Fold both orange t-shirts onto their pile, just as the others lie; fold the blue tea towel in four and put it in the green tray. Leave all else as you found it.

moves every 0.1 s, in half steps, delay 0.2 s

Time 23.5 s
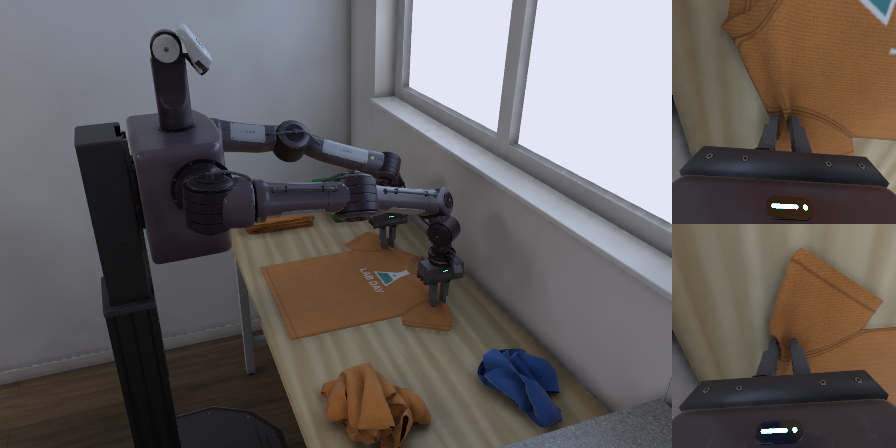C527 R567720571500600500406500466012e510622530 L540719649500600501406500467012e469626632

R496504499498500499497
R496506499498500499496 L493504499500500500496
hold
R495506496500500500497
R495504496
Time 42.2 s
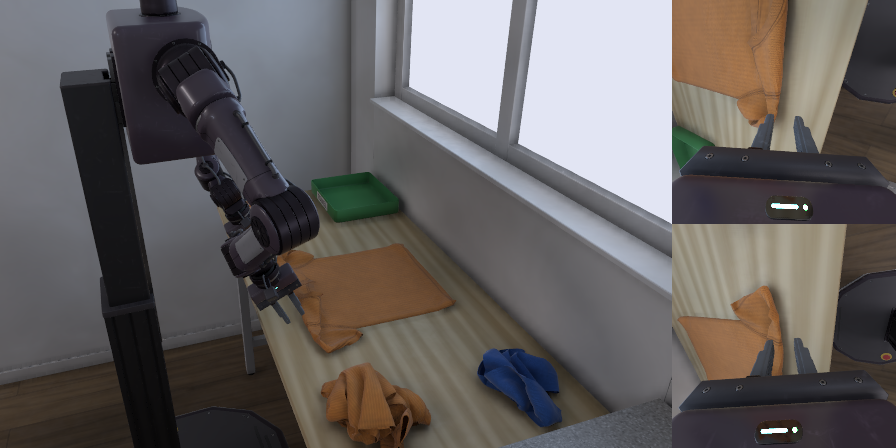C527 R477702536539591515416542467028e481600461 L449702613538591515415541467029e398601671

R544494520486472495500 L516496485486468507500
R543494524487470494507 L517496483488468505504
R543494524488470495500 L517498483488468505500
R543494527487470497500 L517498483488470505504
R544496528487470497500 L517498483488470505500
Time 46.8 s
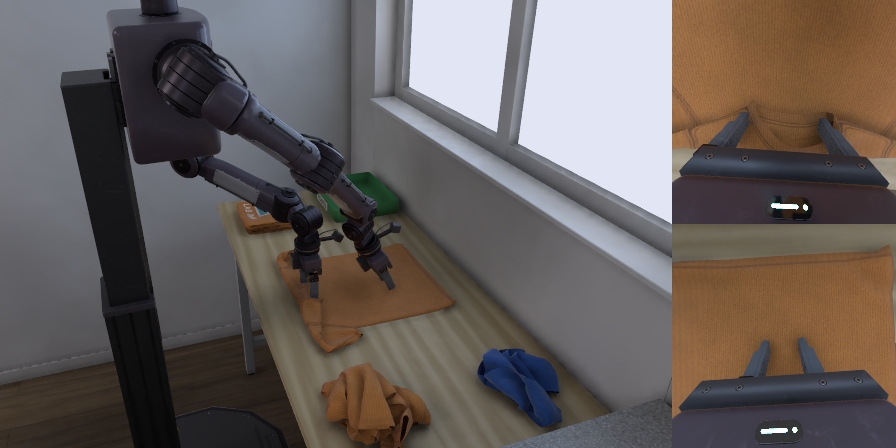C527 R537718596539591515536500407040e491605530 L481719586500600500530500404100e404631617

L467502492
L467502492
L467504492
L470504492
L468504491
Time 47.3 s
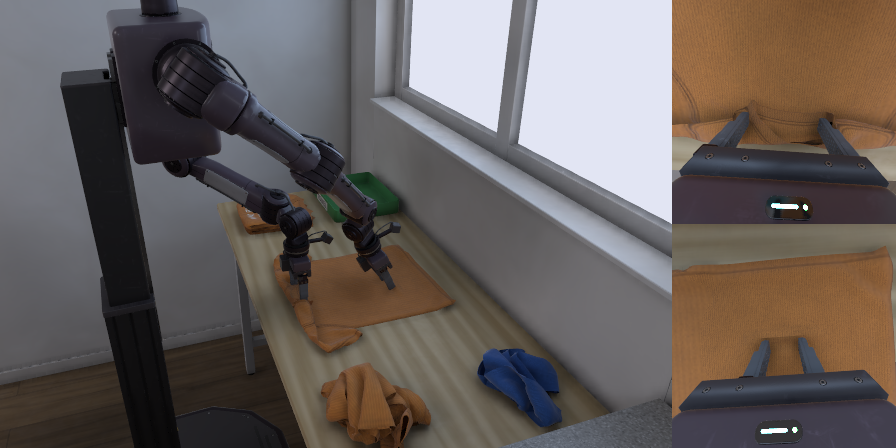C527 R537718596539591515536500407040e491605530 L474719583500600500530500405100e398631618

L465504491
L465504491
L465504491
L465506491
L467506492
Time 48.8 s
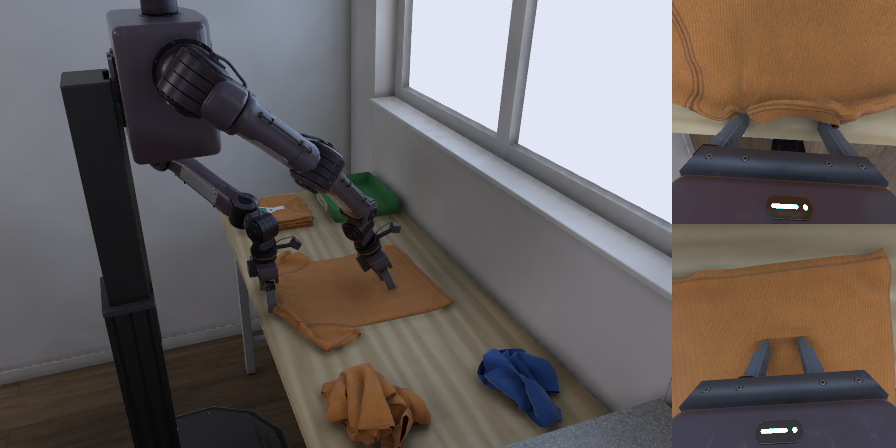C527 R537718596539591515536500407040e491605530 L454719577500600500530500405100e385629624

hold
hold
R495492496 L498490499
R491482495 L498480499
R491468495 L497466500500502500500
R490460496 L496458502500502500490
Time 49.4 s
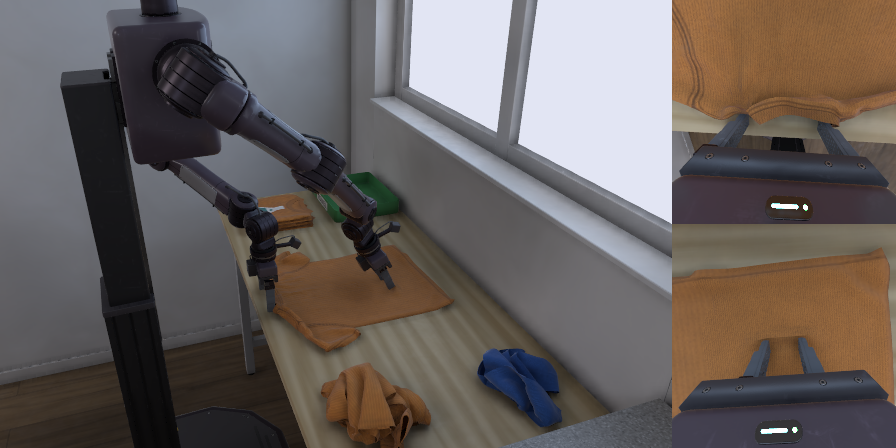C527 R536717596539591516537500407040e492605529 L454718577500600500530500405100e385629624

R495456503 L499452513500500500490
R496458510 L502450528500496500490
R503460521 L505450549
R505462528 L510454567500496500500
R505466531 L513462573500496500471
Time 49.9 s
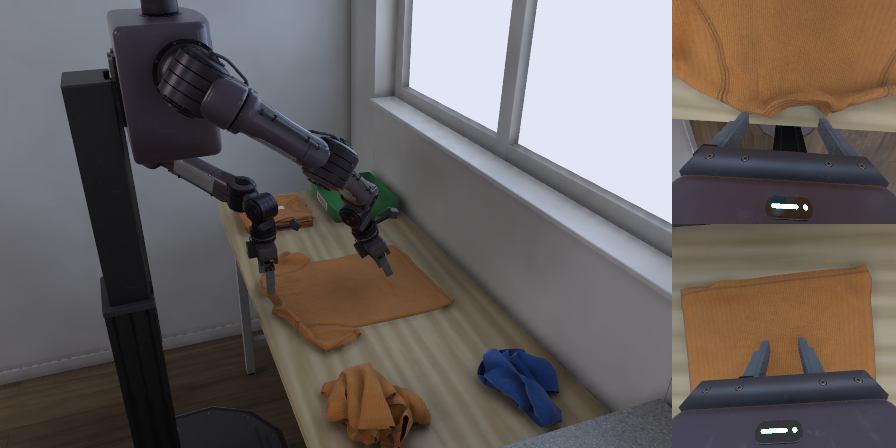C527 R535706598539591516536500407040e498600523 L454704584500600499531499405089e377627624

R505470531 L514468569501496498460
R508476531 L517474568503496500460
R509480532 L518480567502496501460
R507486528 L516488554500496500500
R504490520 L512494540
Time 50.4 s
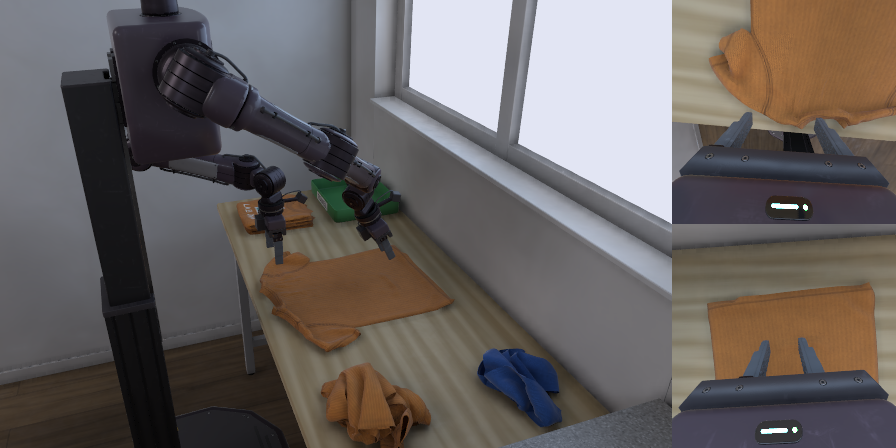C527 R537699607539591516536500407040e497597530 L459696603500600499535500406090e372626615

R502494507 L506496521
R500496500
L500498497502498501462
hold
L500500497500500500500
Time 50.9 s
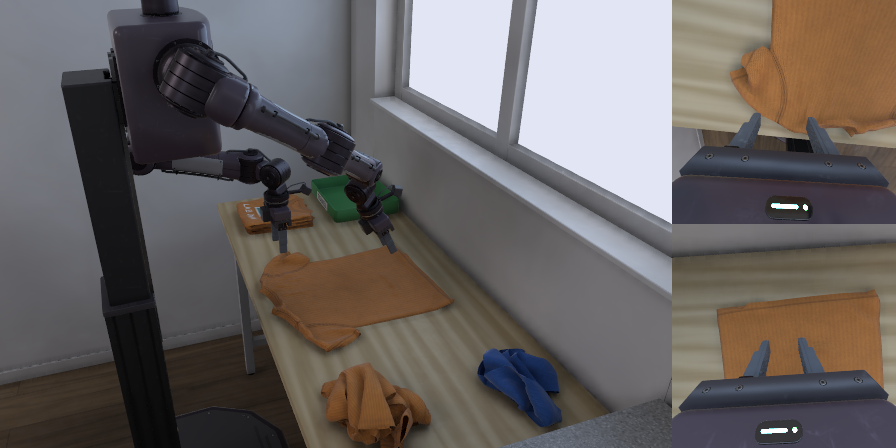C527 R538698610539591516536500407040e496597533 L461695609500600500536500407052e373627612

hold
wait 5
R500498497 L500498497
hold
hold
R500498497
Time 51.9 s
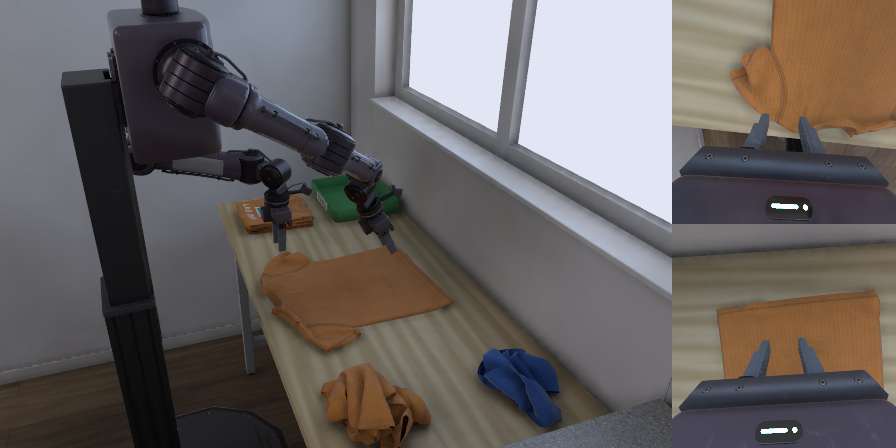C527 R538698610539591516536500407040e496597533 L461695609500600500536500407042e373627612

hold
B500501500
B500508500
B500521500
B500535500
B500543499
L494500510498500499500 B500543499
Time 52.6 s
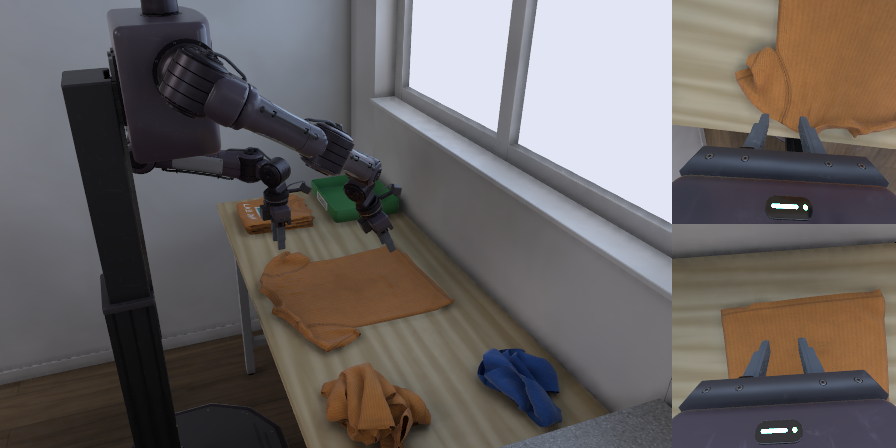C527 R536698616539591516536501407040e493597541 L459695615499600500536501407042e370627619

B500537500
B500525500
B500510500
hold
hold
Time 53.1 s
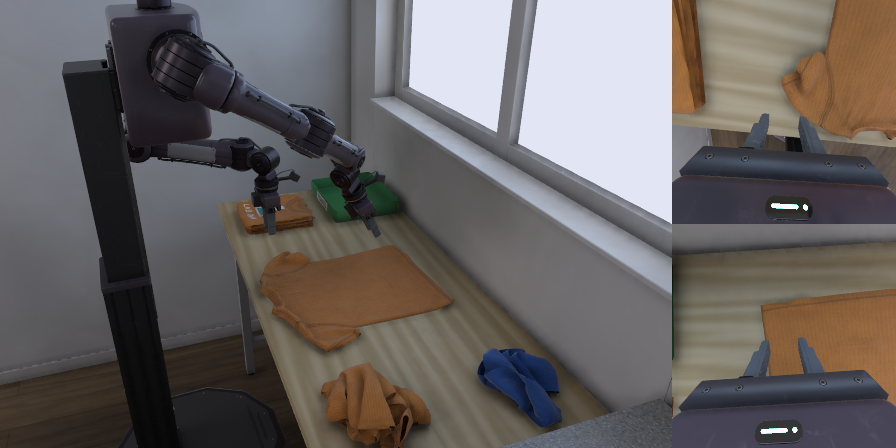C527 R529698634540591515536500407040e488597555 L452695633500600499536499407042e364627635

hold
hold
hold
hold
hold
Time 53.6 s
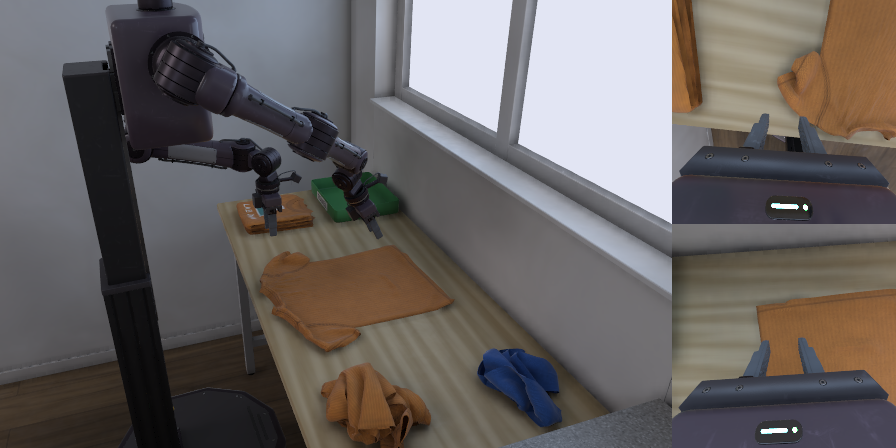C527 R530698632539591516536500407040e488597555 L452695631500600500536500407042e364627634

hold
hold
hold
R497496500 L497498500
Re503506500 Le502510491
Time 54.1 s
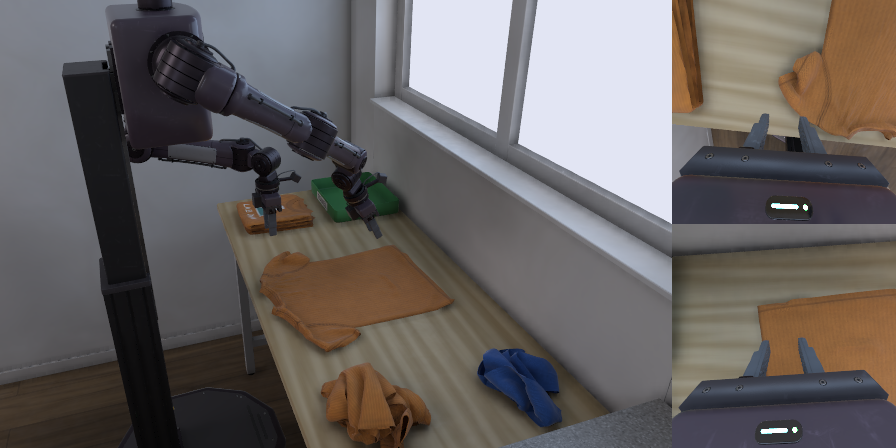C527 R530698632539591516536500407040e487597556 L452695631500600500536500407042e364627635

Re507510495 L498498499e502518489
Re509514492 Le502524486
Re511516491 Le502528483
Re512520492 Le502532480
Re512522492 Le504536477
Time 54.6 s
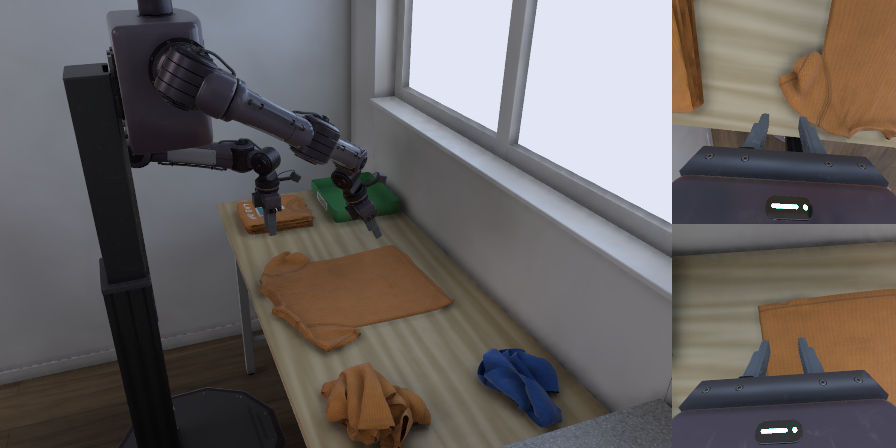C527 R529698632539591516536500407040e489599554 L452695632500600499536500407042e363630633

Re512524489 Le506538476
R498496499e512526492 L498498499e506540476
Re512526492 Le506542476
Re511528494 Le507542477
Re510528495 Le509542478
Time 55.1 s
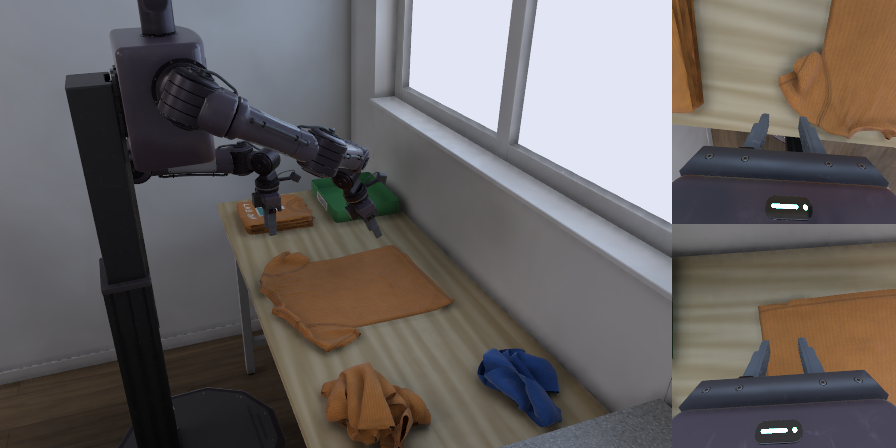C527 R530697632539591516536500407040e493605551 L452695632500600500536500407042e363639627

Re508526497 Le510540480
Re507524498 Le510538482
R498500499e506522500 Le510534485
Re506520500 L498500499e511530488
Re503516500 Le511526491
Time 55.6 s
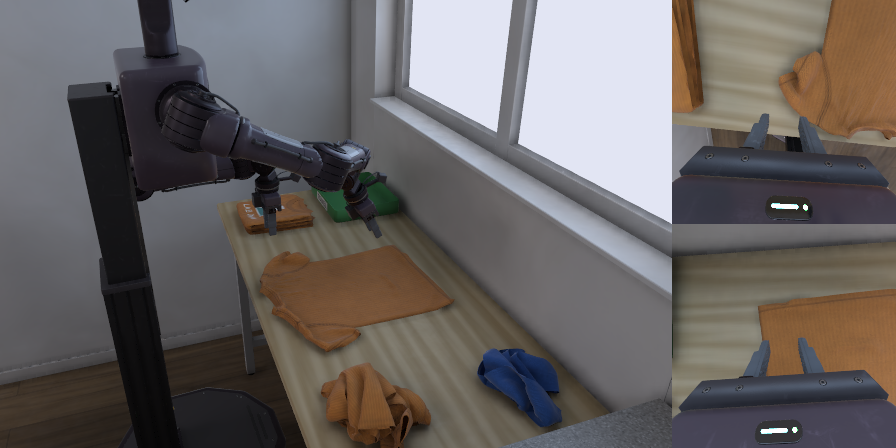C527 R530697632539591516536500407040e495612548 L452695632500600500536500407042e364650621

Re502512501 Le509520492
R498500499 L498500499
hold
hold
hold
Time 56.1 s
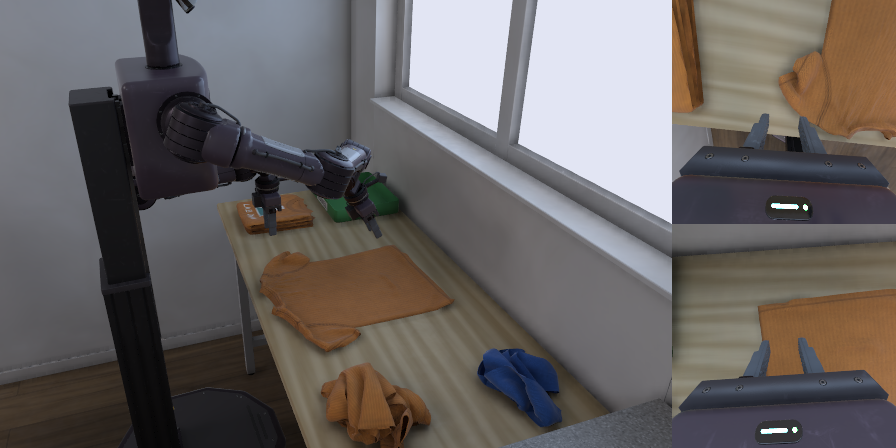C527 R530698632539591516536500407040e496616548 L452695632500600500536500407042e365656619

R507506514 L506508500
R516514530501500498500 L513518501500500500504
R523522547 L517526505
R526528555501500496497 L522532506500500500507
R525532551 L520534504
R521528540501500496500 L516530503
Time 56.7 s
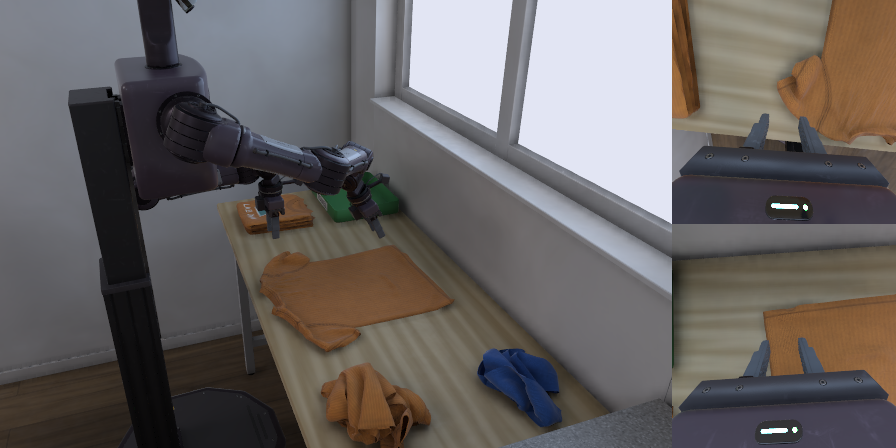C527 R533701638540590516536500407040e494616555 L455699632500600500536500407042e367657621

R511516521e472518529 L507518501501500498500
Re490530494
Re493532481
Re489538479
Re487536481
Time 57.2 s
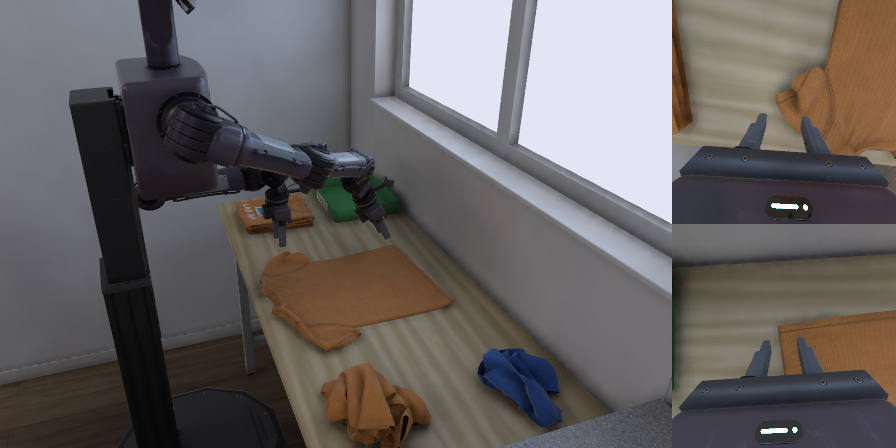C527 R538707648542589516536500407037e486621565 L458705633500600500536500407049e370658624

Re485532487
Re480538483
Re479534487
Re480530490
Re478528491
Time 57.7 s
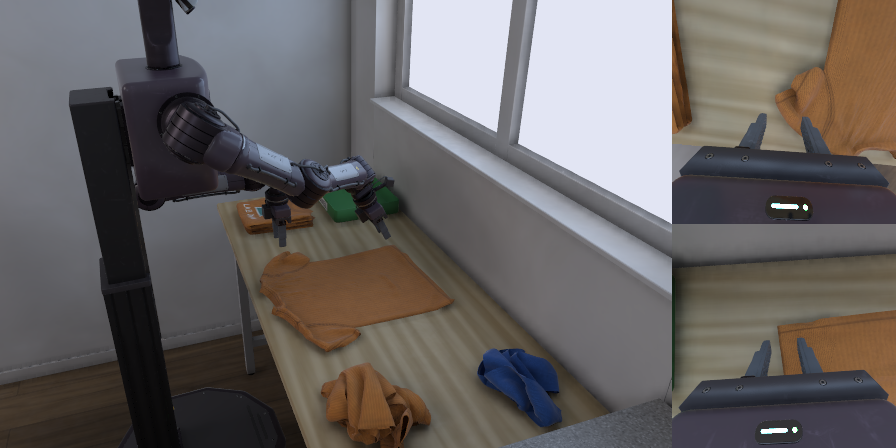C527 R538707647542589516536500407037e483629562 L458705633500600500536500407049e370658624

R500502500e479520500 L498504499
R505514507e484502518 L503516500
R509528511501500498500e491484535 L504528501
R511530512 L503530503
R508528507 L502528501
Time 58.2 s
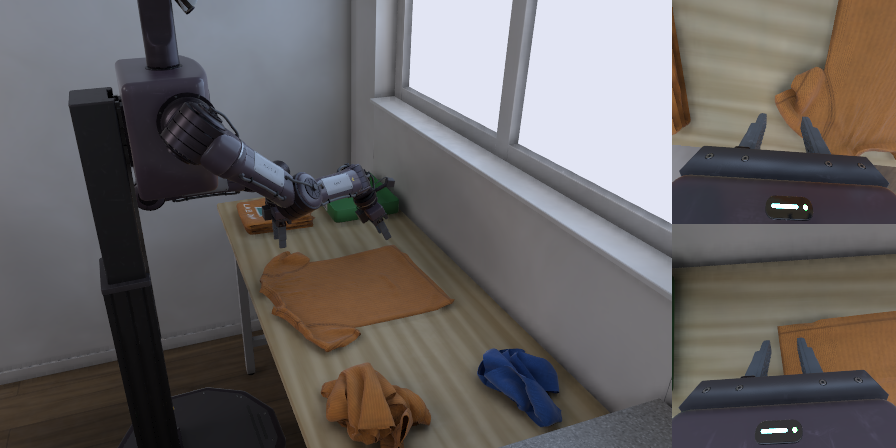C527 R539709648542589516536500407037e477634563 L459707633500600500536500407049e370659625

R503520503 L500522500
R498512499 L498514499
R497504497
hold
hold
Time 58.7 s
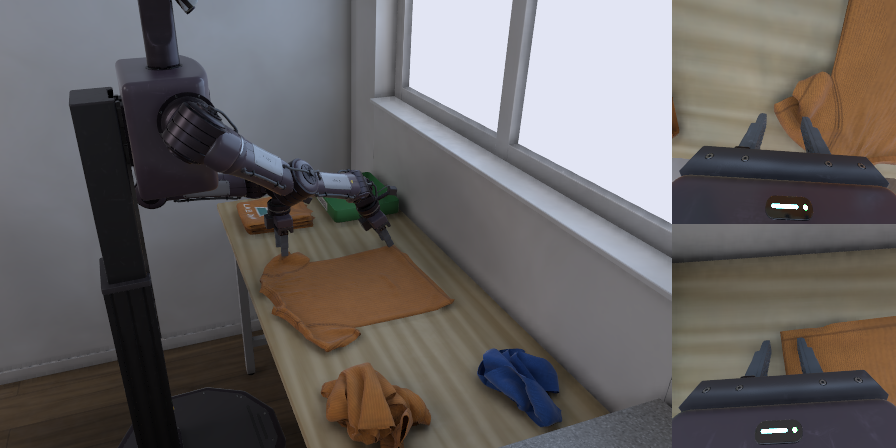C527 R540716650542589517536500407037e475630570 L459714634500600500536500407049e370659628

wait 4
R497496497
hold
hold
L498500499
R501502498 L501512498
R510510501 L503528500
R509510502 L502526501
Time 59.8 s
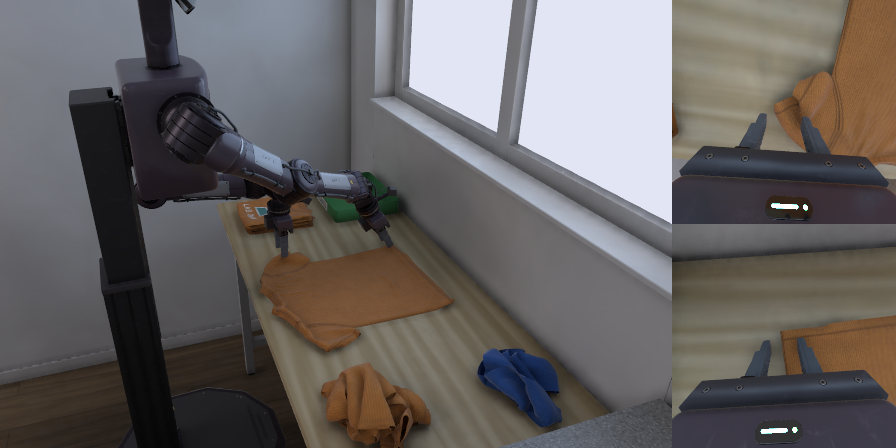C527 R540716650542589517536500407037e475630570 L459714634500600500536500407049e370659628

R499504502 L500512500
R492500493500498500500 L500500497
R492500493
hold
hold
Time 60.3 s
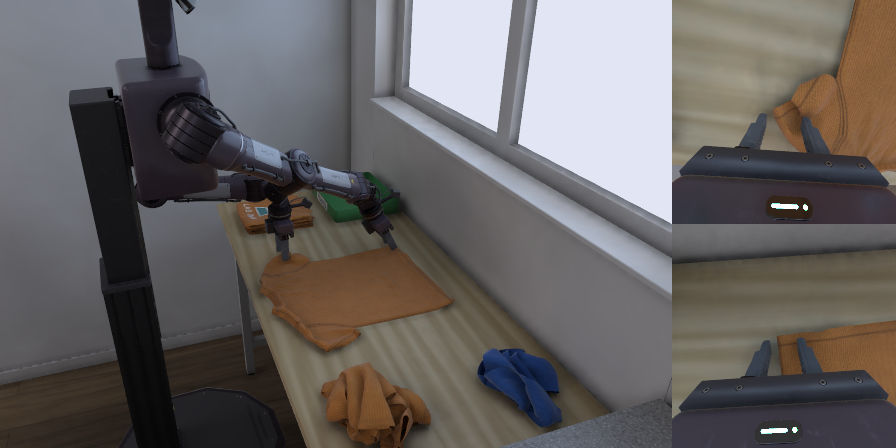C527 R543718649542589516536500407037e474626575 L460717634500600500536500407049e370659630

hold
R495490493500500500475 L500494497500500500468
R491486489500500500488 L498490496500500500484
R489488485 L498490496
R488488487 L500490497
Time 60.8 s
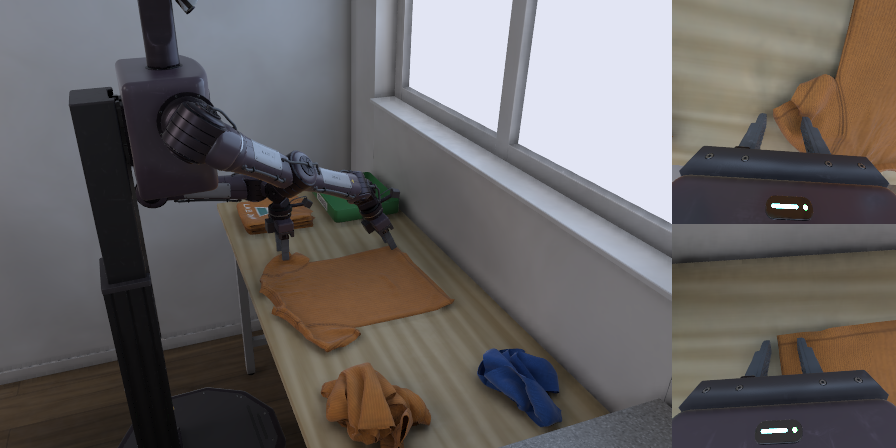C527 R543717649543589516536499407037e475627574 L460717634500600500536500407049e371659630

R488488489502500501510 L498490499500498500510
R489488491502500501507 L498490499
R492492493
hold
R498498496
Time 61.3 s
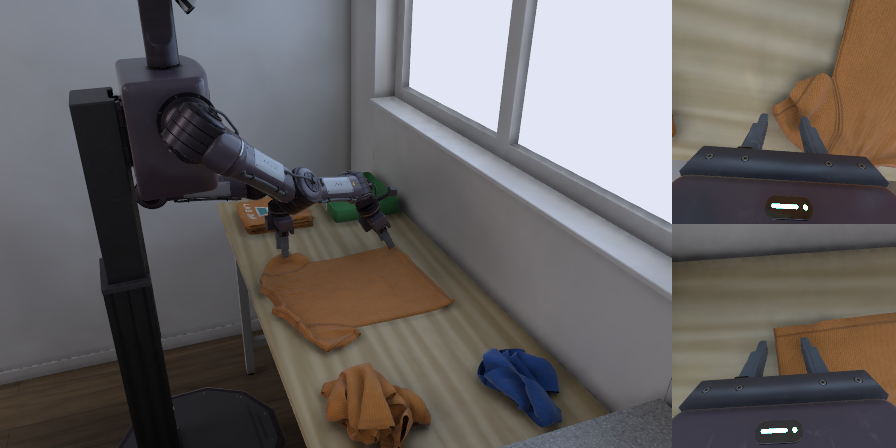C527 R540714647542589517536500407047e478633563 L460714634500600500537500407050e371659628

hold
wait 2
R500498494 L500498497 B500500501
R501498490 L501498496500502500500 B500500503
R503498484500502500500 L504498490500504500500 B500501506
R507498477500504500500 L506500487500504500500 B501501509
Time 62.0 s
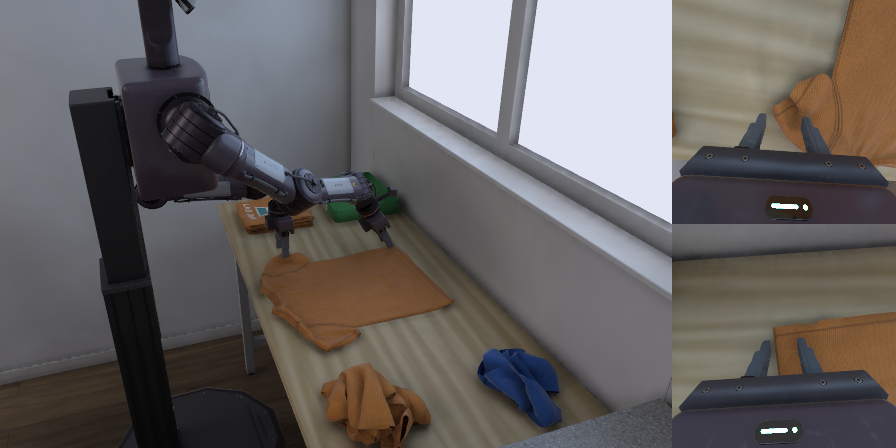C527 R540714646542589517536500407038e478633563 L460714634500600500537500407050e371659628

R509496471501506498500 L508500485500504500500 B501501511
R512498465501506498500 L509500484500506500500 B501501514
R513500461500506500500 L511498478501506498500 B501502516
R514498457500508500500 L513498477501508498500 B501502518
R515498452500508500500 L513498477500508500500 B501502520
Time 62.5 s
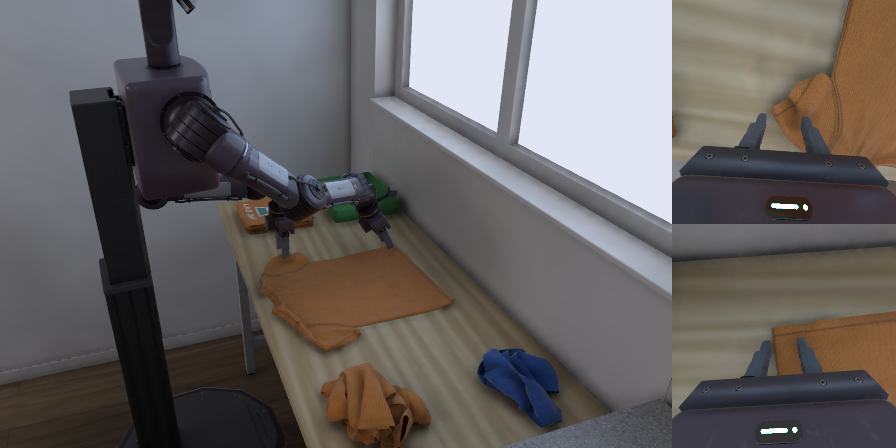C527 R540714646542589517536500407038e480636560 L460714633500600500536500407050e371660629

R518498449500508500500 L514500475500508500500 B501502522
R521498446500510500500 L517498472500508500500 B502502522
R521498446500510500500 L517498472500510500500 B502502522
R518500446500508500500 L517500472500510500500 B501502522
R519498448500508500500 L514500472500508500500 B501503522
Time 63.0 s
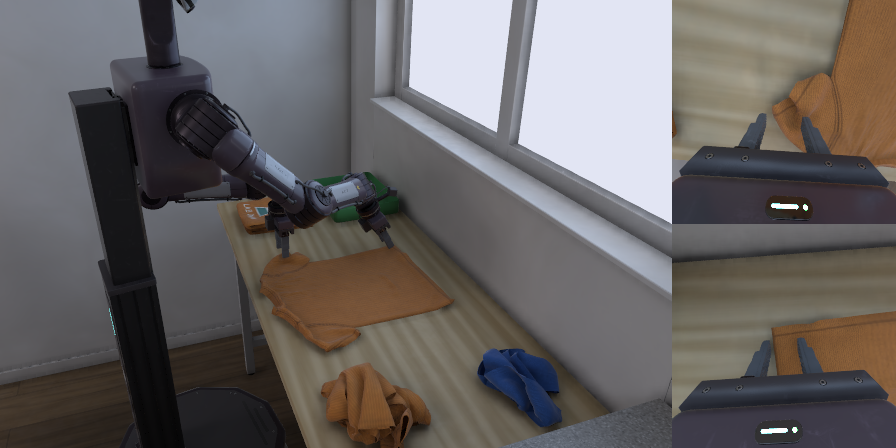C527 R540714646543589517536500407038e484639558 L460714633500600500536500407050e371660630

R517498448500508500500 L512498474500508500500 B502503522
R515498452500508500500 L514498475500508500500 B502502521
R516500458500508500500 L514500478500508500500 B501501519
R514498459500508500500 L513500479500506500500 B501502517
R513496464500506500500 L509498481498506499500 B501502515
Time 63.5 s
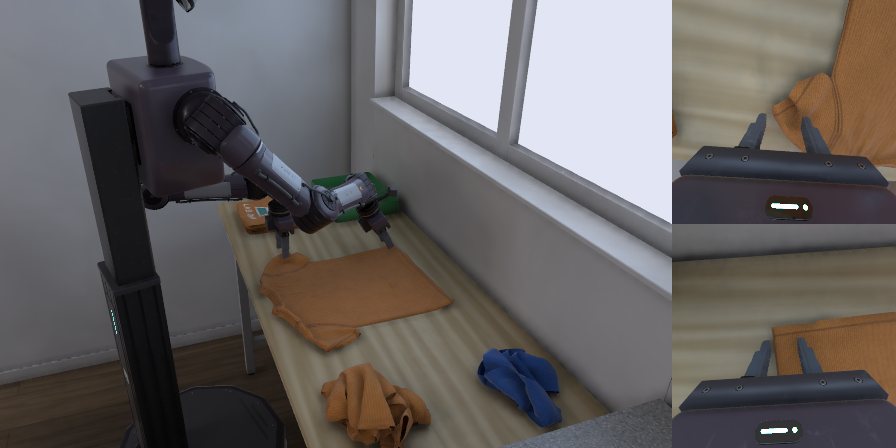C527 R540714646542589517536501407038e488642556 L460714634500600501536501407050e371661631

R509498471500504500500e498506485 L506498484498506499500 B501501512
R506500478498504499500 L505498488 B500501510
R505498483 L505498491500502500500 B500501507
R502498489500502500500 L502500494 B500500504
hold
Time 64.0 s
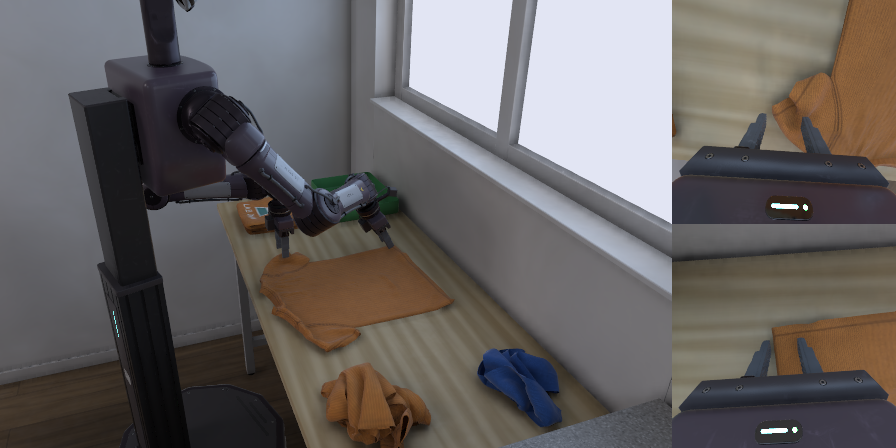C527 R540714646543589517536500407038e489643555 L460714634500600500537500407050e371661631

hold
hold
L497498500
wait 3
Re510490506
Re526476510
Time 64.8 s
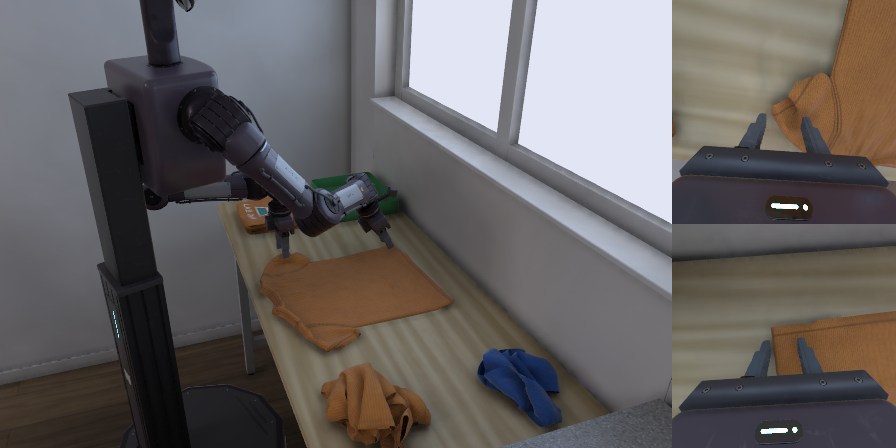C527 R540714646542589517536500407038e489643555 L460714633500600500537500407050e371661631

Re535466512
Re533462513
R498498499e531460516
Re530460521
Re528458522
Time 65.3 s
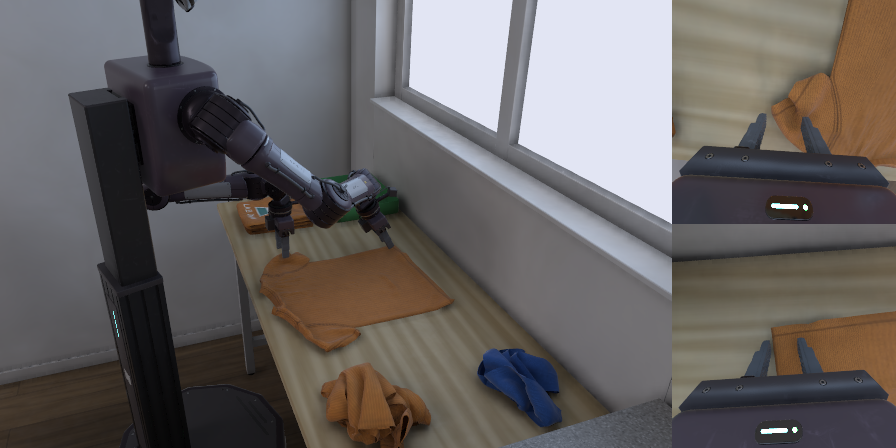C527 R540714646543589517536500407038e497635557 L460714633500600500537500407050e371661631

Re526458522
Re521458524
Re519456527
Re516456530
Re513456530
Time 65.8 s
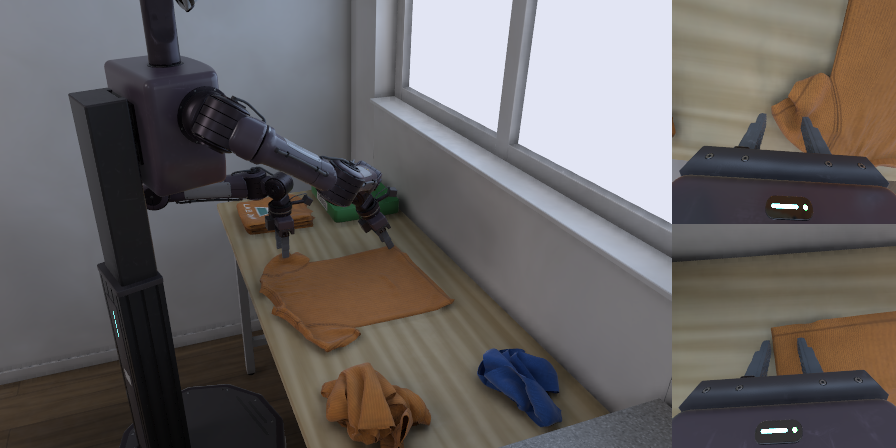C527 R540714646543589517536500407038e504623563 L460714633500600500537500407050e371661631

Re511456533
Re508456534
Re503464530
hold
hold
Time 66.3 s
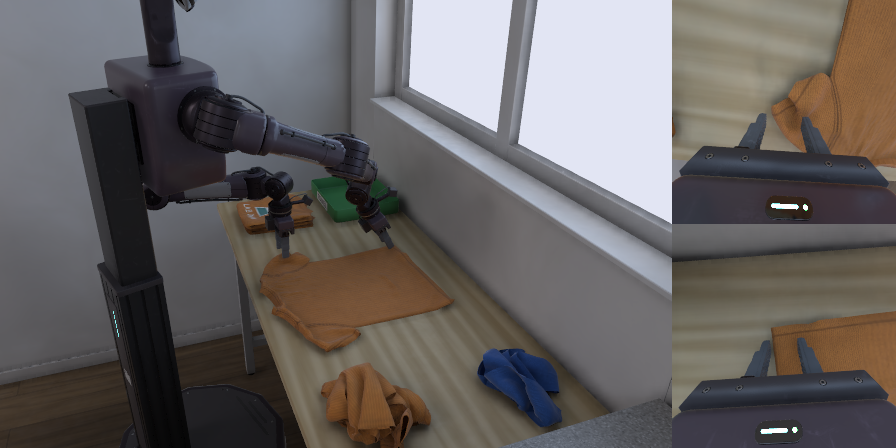C527 R540714646543589517536500407038e507611570 L460714633500600500537500407050e371661631

hold
R502504507 L498508499
R506516521 L497524500
R503516524 L497528503
R499506513 L497518503
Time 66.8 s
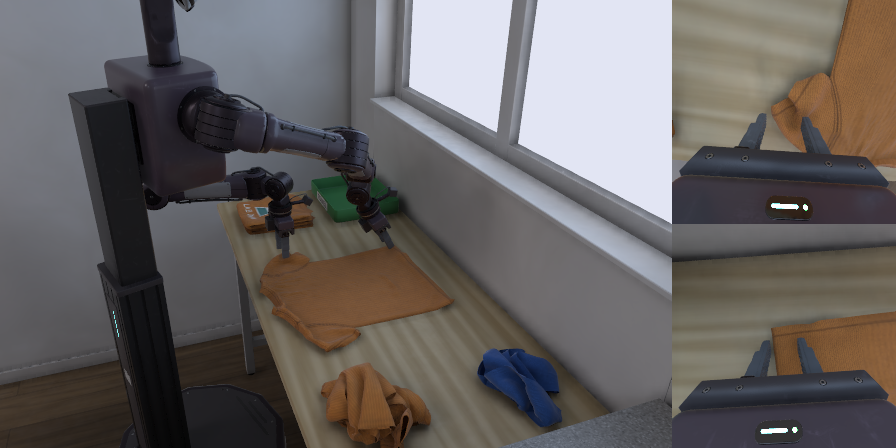C527 R541715647542589517536500407038e505612573 L460716633500600500537500407050e371661632

L497506500
R498500499 L497504497
R500502500
R500504500 L498504499
R500502500
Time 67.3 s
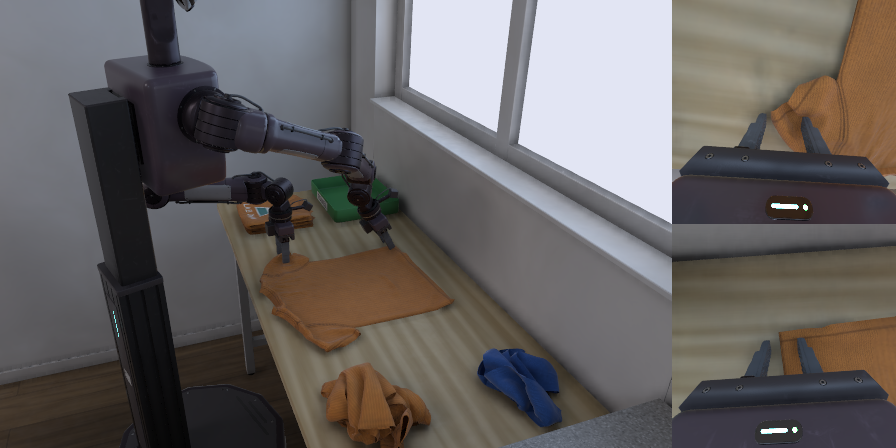C527 R542717650542589517536500407038e504613575 L460719634500600500537500407050e371661633

R500502500
R501502498500500500494 L498504499502500501492
R501500496 L498504496
R501500493500500500488 L498504496500500500484
R502500491 L498504496
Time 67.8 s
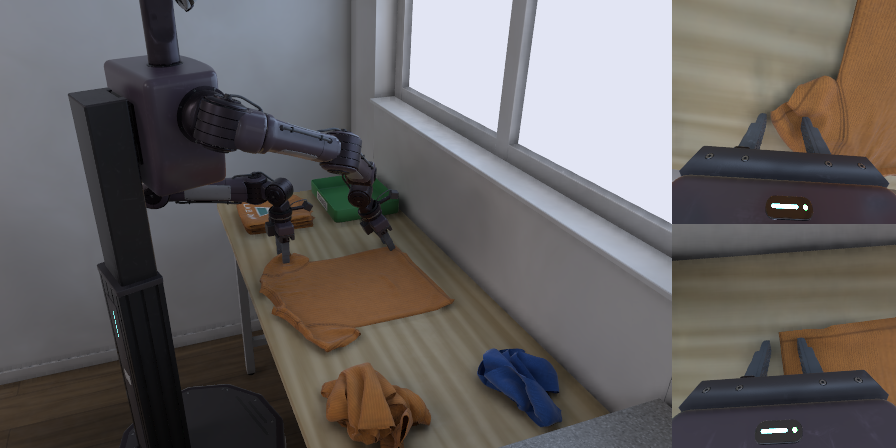C527 R542718650542589516536500407038e503614576 L460719633500600500537500407050e371661633

R502500491500500500482 L497504497502500501490
R500500494 L498504496
R500500494500500500493 L498504499502500501492
R502502494 L498506499
R502502494500500500496 L498506499502500501493
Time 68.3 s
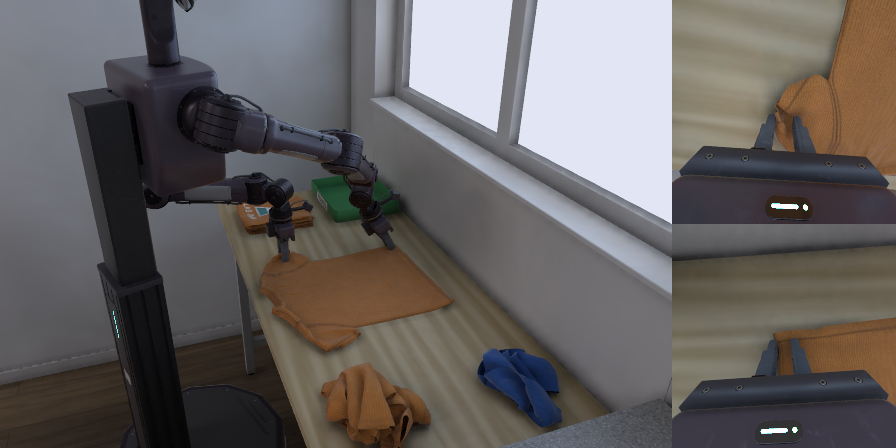C527 R543718648542589516536500407019e504614574 L461719632500600500537500407024e371661633

R501502493 L498504496
R501504493500500500495 L497504497500500500495
R502504491 L498504496
R502504491
hold
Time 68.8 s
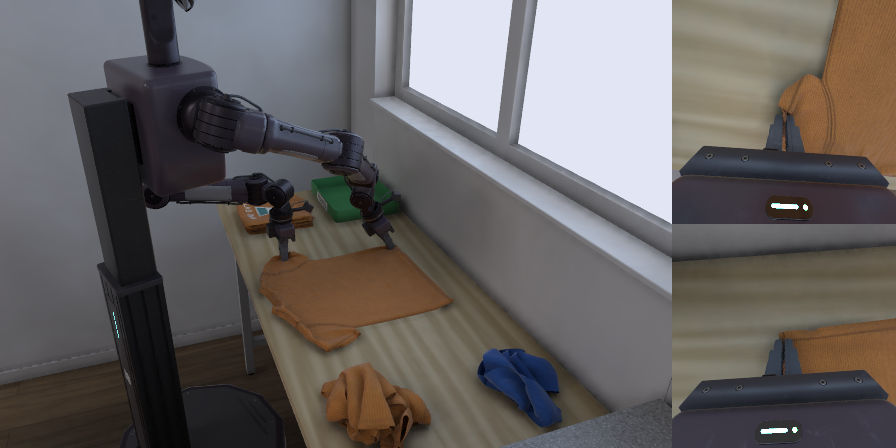C527 R543718647543589517536500407002e505614573 L461719631501600500536500407004e371661633

L498504499500500503500
L498504499500500503490
R500506497
hold
hold
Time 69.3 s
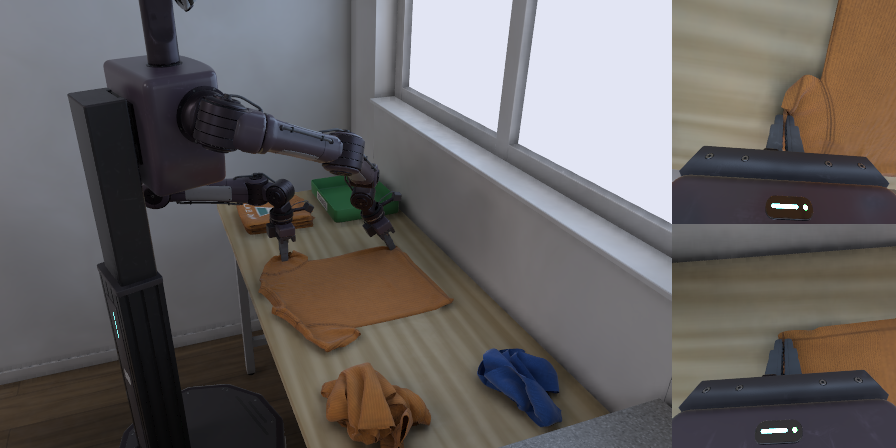C527 R544718647543589517536500407002e505614573 L461719631500600500536500407004e372661633

R498500496502500501500 L497492497501500498500
R500494494506498502500 L497476495501500496500
R500486494507498504500 L499460489504500493500
R498480493509498505500 L499448483505498491500
R498478493512498505500 L497448479507498492500
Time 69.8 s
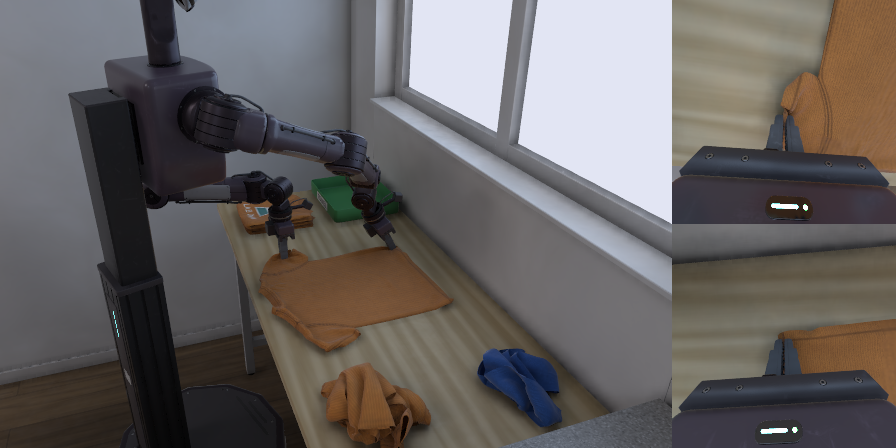C527 R544717646541589520536504407002e507613569 L461714630503600501536500407003e370661633

R499480492514500505500 L500452473507500495500
R502482491514500505500 L503458466510502495500
R504482490514500505500 L509462460511500496500
R504484490516500506500 L510468455513500498500
R502486489516500506500 L511474454514500499500
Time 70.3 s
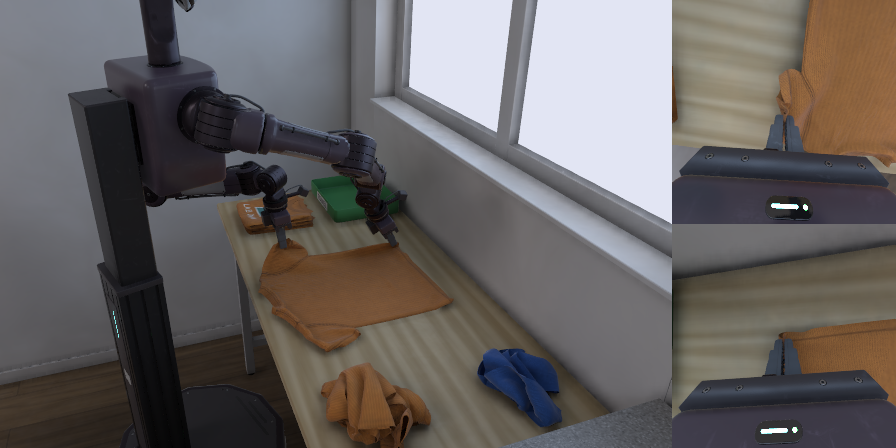C527 R545712644537588531536517408002e511610559 L462702622509599510537506407003e371661638

R502490489512500505500 L509484463511500499500
R501492493507500504500 L507490474508502499500
R498494499504500501500 L502494486
hold
hold
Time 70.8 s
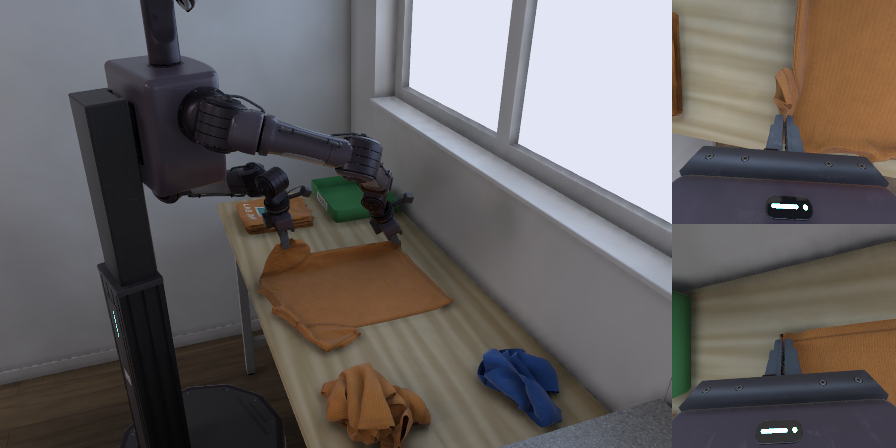C527 R546710641533586539535527410002e513609551 L465698613509598519536514408003e380661642

hold
hold
R498498499
hold
R497500500 L496500502
hold
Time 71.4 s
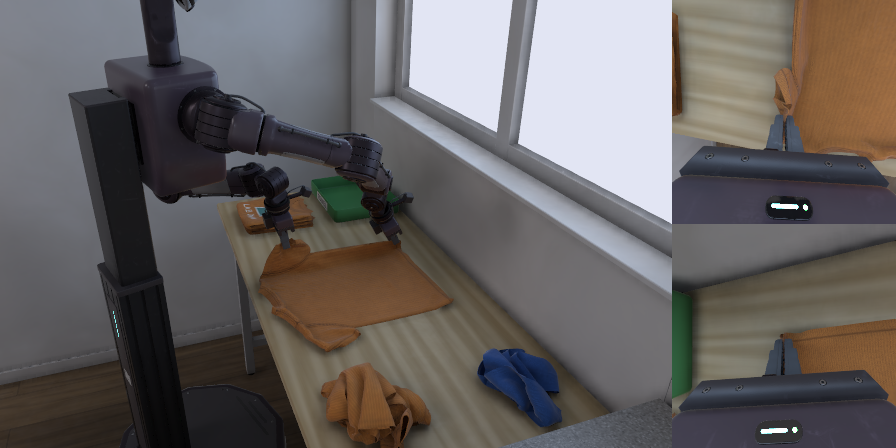C527 R546710641533586539535527410002e513609551 L465698613509598519536514408003e380661642

hold
hold
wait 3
B499496500
B496485500
B493472501
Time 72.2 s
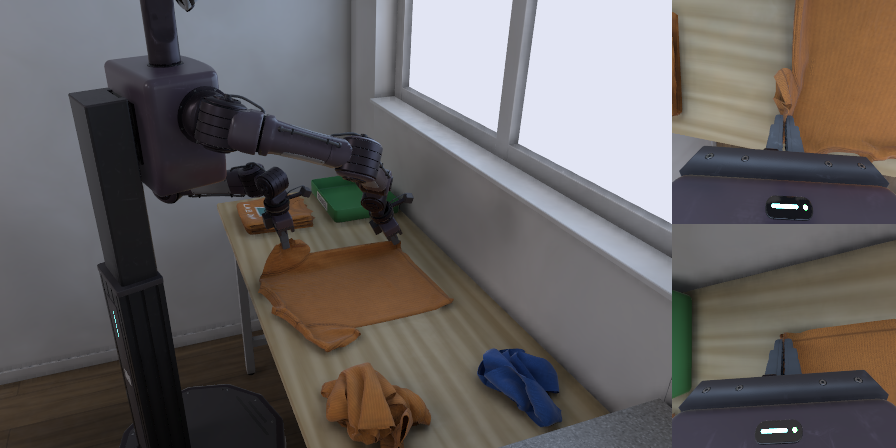C527 R546710641533586539535527410002e513609551 L465698613509598518536514408003e380661641

B491464501
B491465500
R501498496 B494476500
hold
hold
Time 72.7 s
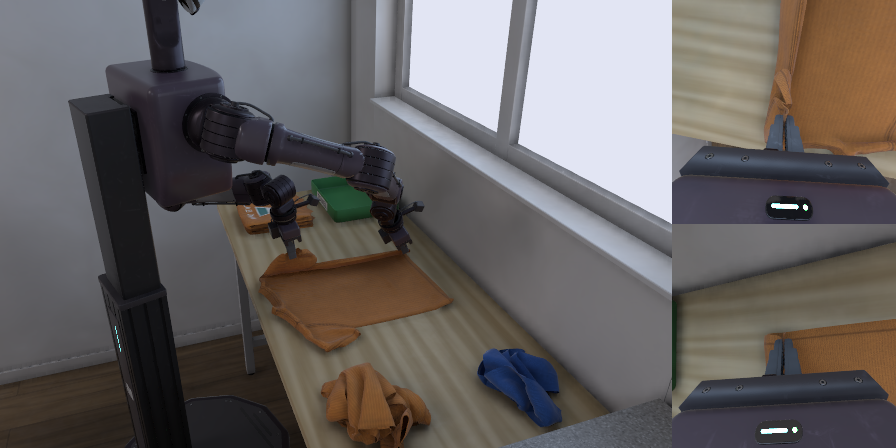C527 R553710624533586540535528411002e519609535 L472698596509598519536515408003e386661626

hold
R497498500500500500500
hold
L504498490
R500498497
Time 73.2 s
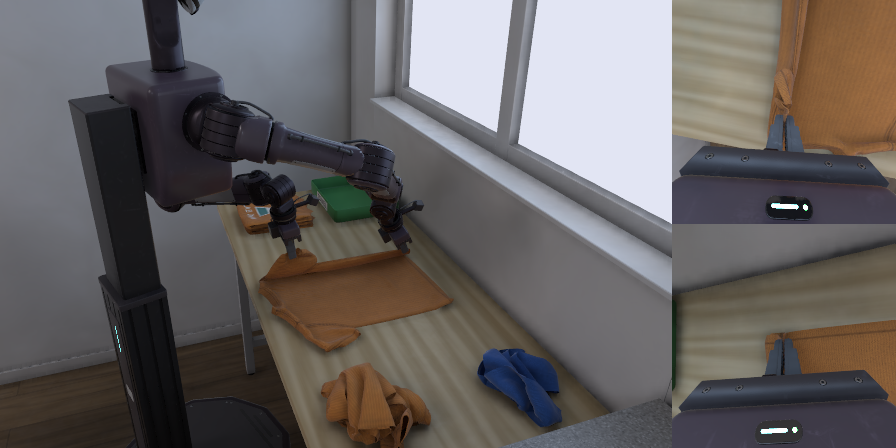C527 R551710628533586539536527410002e519609537 L470698599509598518537513408003e386661627

hold
hold
hold
hold
hold
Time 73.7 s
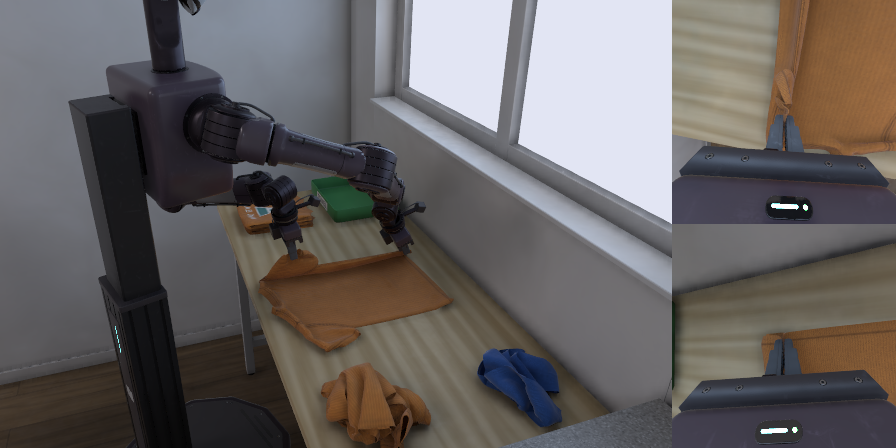C527 R552710627533586539536527411002e519609536 L471698598509598518537514408003e386661626

hold
R497500497503500500500 L501502490503500500500
R497502497506500502500 L503506481505500497500
R498504496510500504500 L505514473510502495500
R501506493513500503500 L508520467510502495500
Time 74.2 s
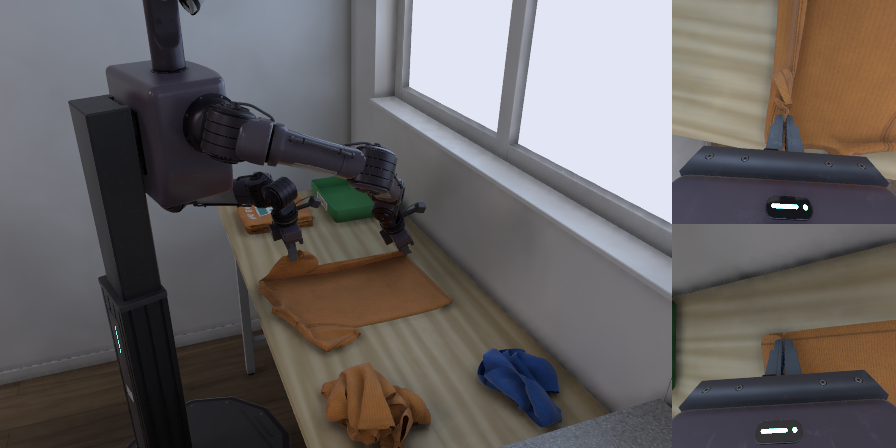C527 R552711626532585541535529411002e519609535 L472698596510597521537516408003e389661627

R500506494514500505500 L508522464510502495500
R500506494514500505500 L506526466510502495500
R498506496513500506500 L506530468508502497500
R498506496513500506500 L505534473507502498500
R500506497514500505500 L504536477508500499500
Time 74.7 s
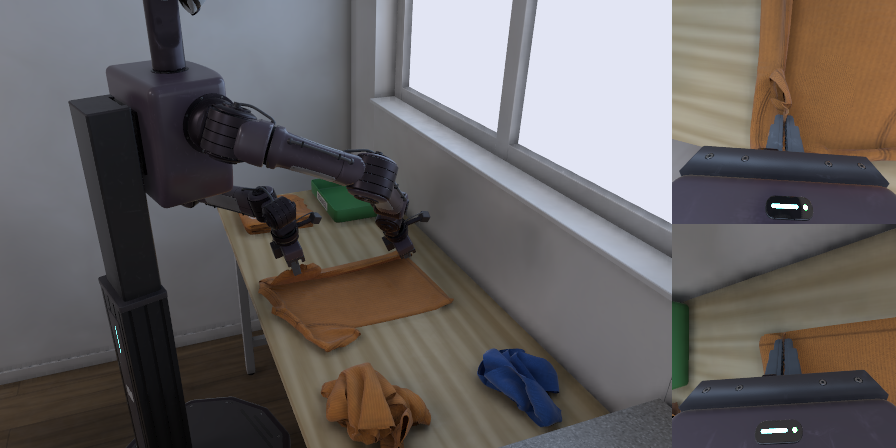C527 R552713625528581551534542416002e519612529 L474706587514594530536523409003e399658630

R498510496516500506500 L506536481507500501500
R498508496514500505500 L503532487504500501500
R498504496510500504500 L501524493504500501500
R498500499
L497502500
